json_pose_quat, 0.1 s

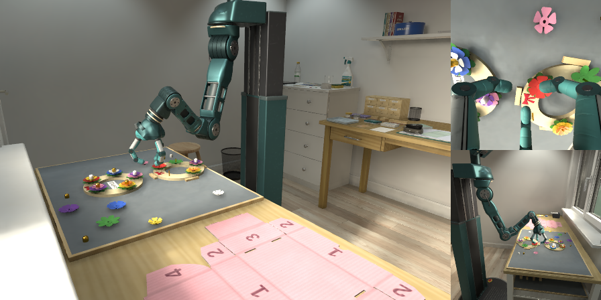R 442 179 51, 2 0 -100, -98 20 -2, 51, tips 0 -34 139, 29 17 138, -29 17 139. Base. Camera 660 1282 416, -40 -87 -28, -91 42 0
{"arm": {"position": [0.442, 0.179, 0.051], "rotation": [0.008, -0.634, 0.773, -0.005], "gripper": 0.051, "thumb": [0.000, -0.034, 0.139], "index": [0.029, 0.017, 0.138], "middle": [-0.029, 0.017, 0.139]}, "base": [0.000, 0.000, 0.000]}

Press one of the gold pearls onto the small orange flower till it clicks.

{"arm": {"position": [0.494, 0.198, 0.058], "rotation": [0.026, -0.657, 0.753, -0.017], "index": [0.029, 0.017, 0.139], "middle": [-0.030, 0.017, 0.139]}}
